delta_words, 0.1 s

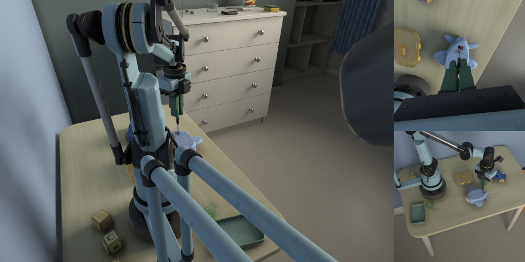R -68 382 706, 0 100 0, 60 0 80, 9. Camera 526, -1 54 84, 100 1 0

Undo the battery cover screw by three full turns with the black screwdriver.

R down 2 tipaway 0 close 5
